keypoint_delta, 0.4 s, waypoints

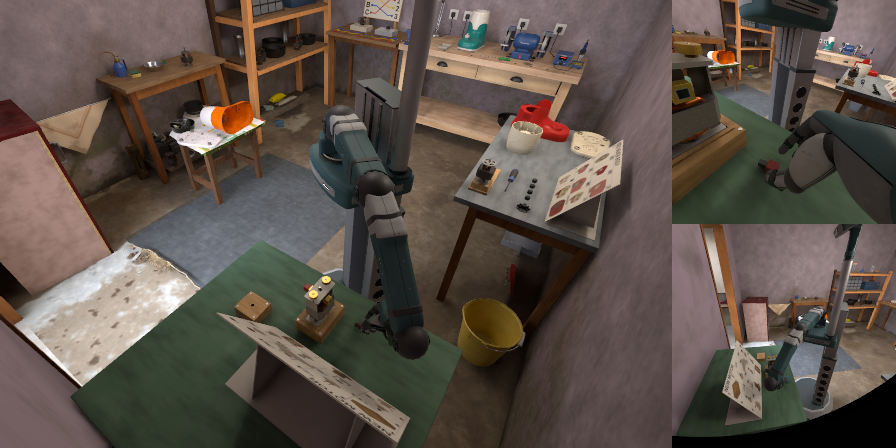R 106 847 534, -49 85 19, 36 0 93, 17, tips 15 24 125, 16 69 125, 6 43 74. Base. Camera 883, 1 67 75, 100 -2 0

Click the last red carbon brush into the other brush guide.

R495519501498500499503500506t500500500i500499500m500500500 B500500500
